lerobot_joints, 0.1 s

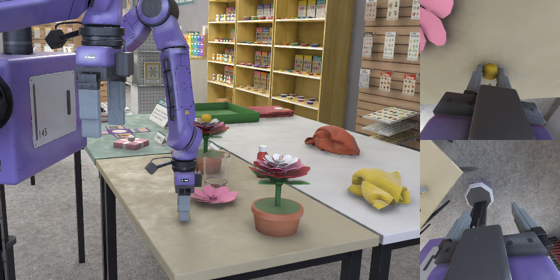R joints 153 68 61 127 -10 -126 101, 345 -247 341, 0 0 -100, 0 -100 0, 94. L joints 136 3 11 125 -38 -18 68, 380 191 17, 0 0 -100, 28 -96 0, 34. Torso joints 832. Base. Camera 631 -946 486, -15 96 -22, 99 16 2
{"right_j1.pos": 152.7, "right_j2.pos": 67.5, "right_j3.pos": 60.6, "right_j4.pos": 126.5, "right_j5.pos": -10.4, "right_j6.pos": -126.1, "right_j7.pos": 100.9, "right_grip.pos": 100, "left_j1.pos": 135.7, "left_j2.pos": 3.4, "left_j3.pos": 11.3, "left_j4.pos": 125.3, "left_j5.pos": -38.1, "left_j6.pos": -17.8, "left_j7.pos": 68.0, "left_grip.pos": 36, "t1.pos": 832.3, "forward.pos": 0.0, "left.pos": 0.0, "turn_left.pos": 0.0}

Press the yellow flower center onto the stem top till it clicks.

{"right_j1.pos": 152.8, "right_j2.pos": 67.6, "right_j3.pos": 60.6, "right_j4.pos": 126.6, "right_j5.pos": -10.3, "right_j6.pos": -126.1, "right_j7.pos": 101.0, "right_grip.pos": 100, "left_j1.pos": 138.4, "left_j2.pos": 5.0, "left_j3.pos": 12.0, "left_j4.pos": 126.5, "left_j5.pos": -37.0, "left_j6.pos": -20.3, "left_j7.pos": 67.8, "left_grip.pos": 29, "t1.pos": 832.3, "forward.pos": 0.0, "left.pos": 0.0, "turn_left.pos": 0.0}
